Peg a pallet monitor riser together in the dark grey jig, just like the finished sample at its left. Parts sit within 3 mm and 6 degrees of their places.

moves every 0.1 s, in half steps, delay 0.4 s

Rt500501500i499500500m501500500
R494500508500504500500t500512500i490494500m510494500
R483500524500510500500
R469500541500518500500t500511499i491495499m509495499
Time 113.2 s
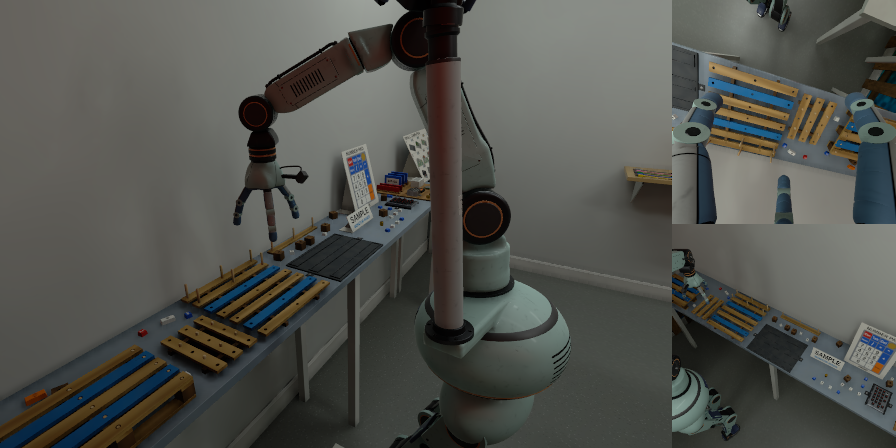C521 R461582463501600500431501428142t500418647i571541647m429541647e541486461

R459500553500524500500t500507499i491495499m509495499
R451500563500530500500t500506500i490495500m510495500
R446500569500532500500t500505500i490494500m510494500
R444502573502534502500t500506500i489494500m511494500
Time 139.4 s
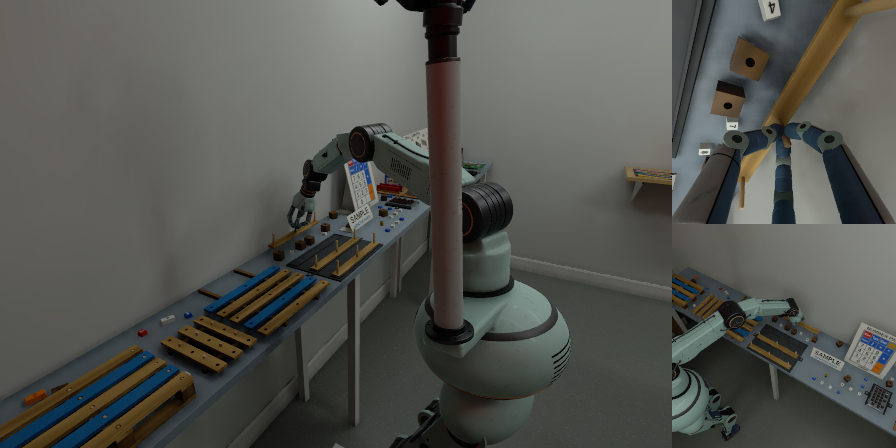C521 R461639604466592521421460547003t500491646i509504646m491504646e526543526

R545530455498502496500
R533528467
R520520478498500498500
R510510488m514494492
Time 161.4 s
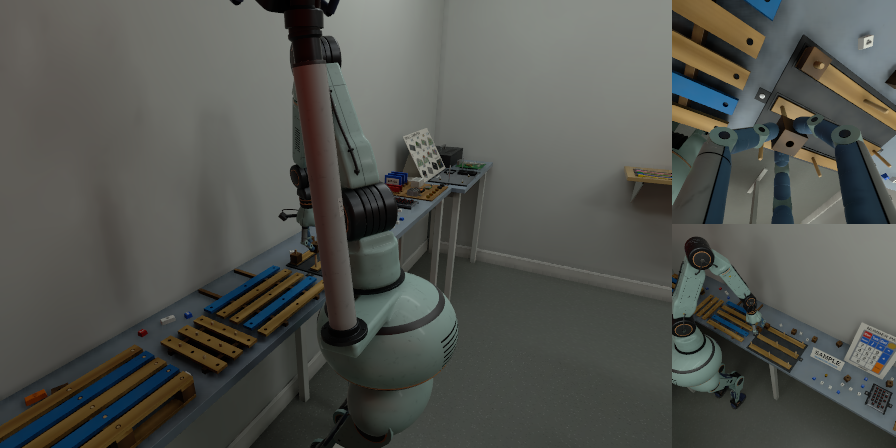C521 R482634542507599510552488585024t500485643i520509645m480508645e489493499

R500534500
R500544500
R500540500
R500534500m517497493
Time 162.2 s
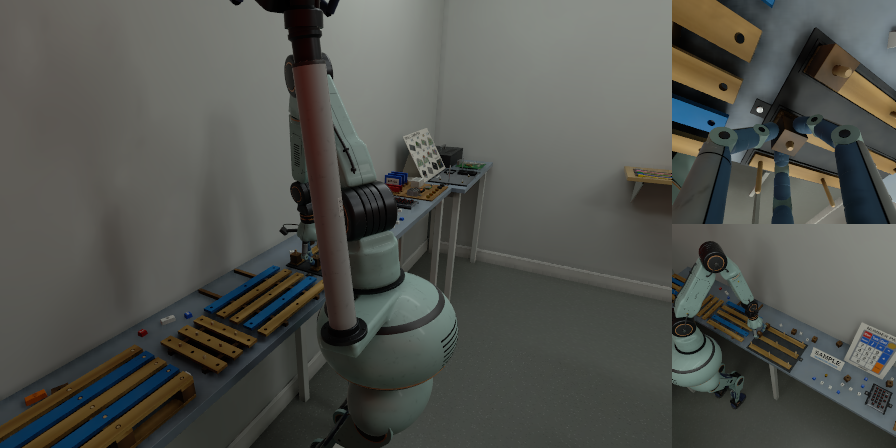C521 R481647542507599509552488584024t500485643i520508645m480508645e484501509

Rt500502499i492498497m509498497
Rt500499500i499500500m501500500
Rt500498500i502501500m498501500
Rt500496500i503502500m497502500
Rt500490501i506505500m494505500
Rt500489503i506506501m493506501
Rt500490503i503504501m496504501
Rt500494502m499502501
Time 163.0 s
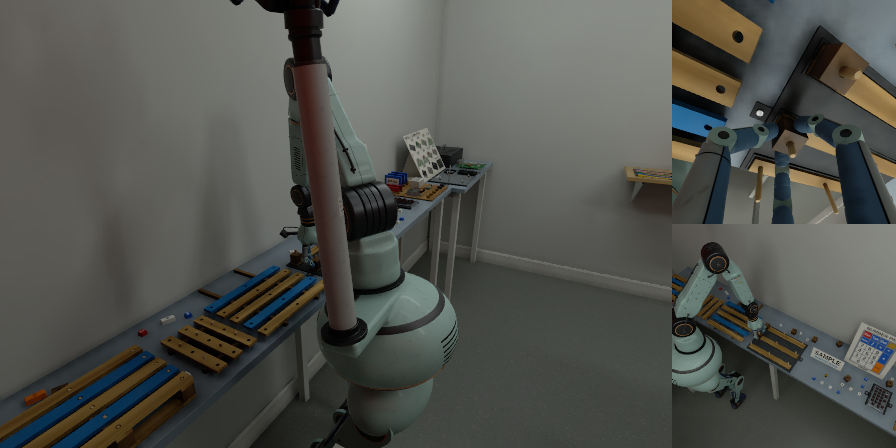C521 R481649541507599510552488584026t500484643i522509646m479509646e483503511

Ri499501500
Rt500498500
R500498500m500501500
hold
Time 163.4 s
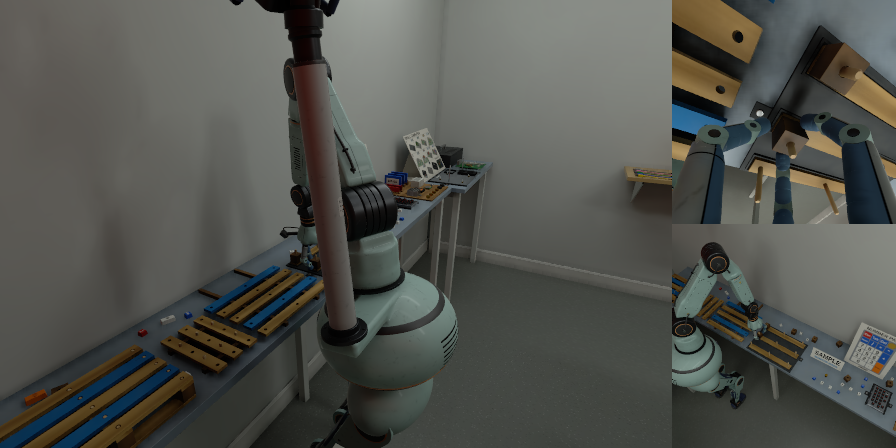C521 R481649541507599510552488584044t500473646i528514646m473514646e483503511

R500488500t500498500i502501500m498502500
R500470500m498501500
R500458508500508502500
R498460518500522504500
R495466528500530504500
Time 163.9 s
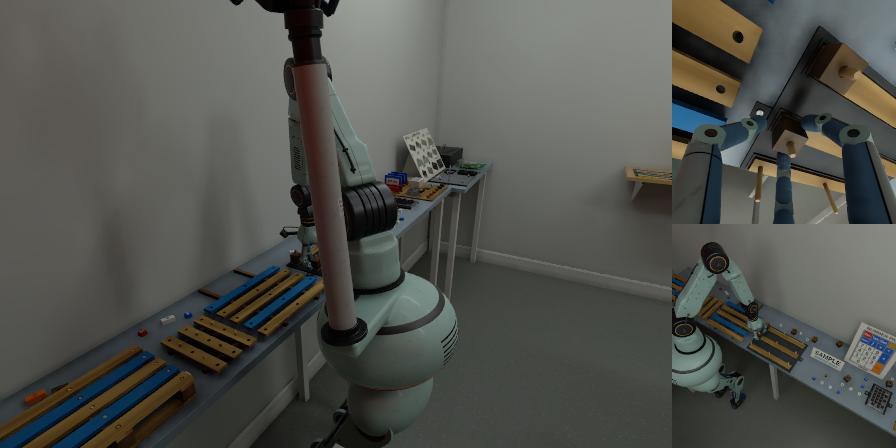C521 R481648541507599510552488584046t500469646i527515646m473515647e483503511

R493470536500534504500
R493474540498536504500
R495478542498536504500
R495482544500536504500
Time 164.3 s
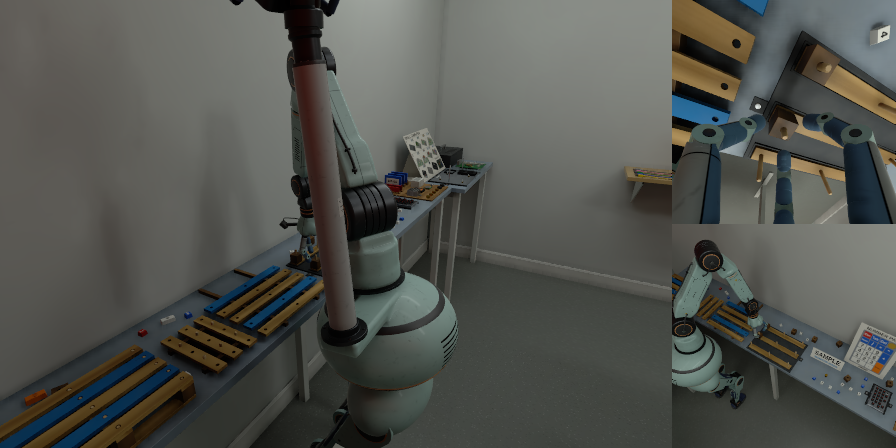C521 R481641543506599509559489580050t500468646i529516646m471516647e487498506

R493486546500536504500
R491490548500536504500
R493492550500536504500
R493494550500534504500
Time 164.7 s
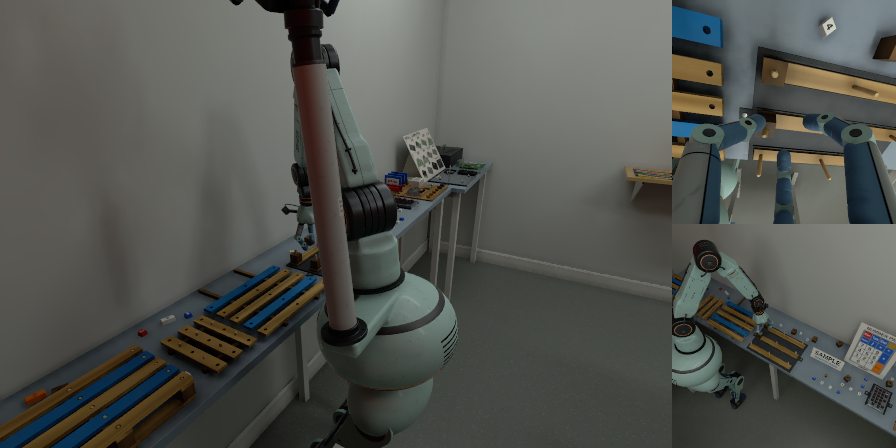C521 R480635550506600507576491564050t500467646i529516646m471516647e489497506

R491496550500534504500
R491500552500536504500
R493500554500536504500
R493500554500536504500
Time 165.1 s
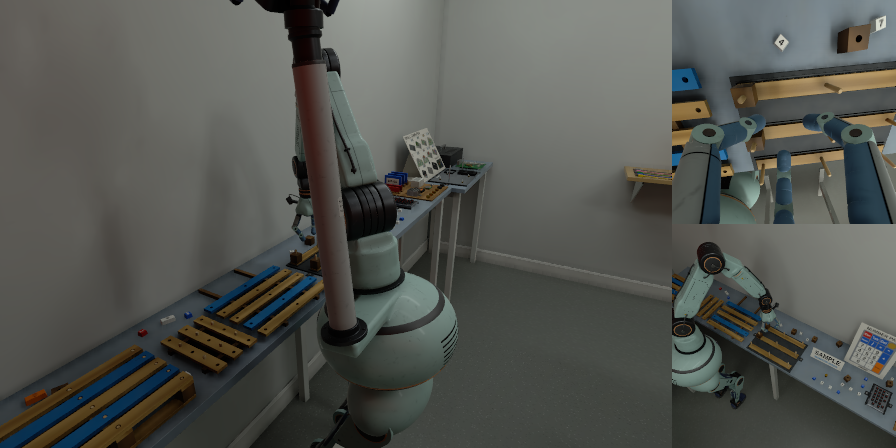C521 R478632562504600505593494537050t500467646i529516646m471516647e489499509

R491500552500534502500
R491502552498534502500
R491504554498536504500
R493506554500536504500
